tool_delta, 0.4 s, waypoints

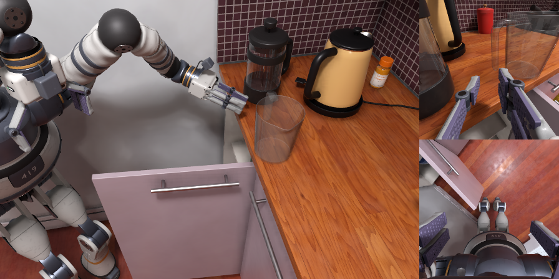R -293 431 459, 0 100 0, -56 0 -83, 120. L 87 593 748, 89 30 -33, -35 0 -94, 30. Camera 1537, 0 71 71, 100 0 0

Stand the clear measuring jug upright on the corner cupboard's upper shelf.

R500500500500500500500 L539532525531487489500
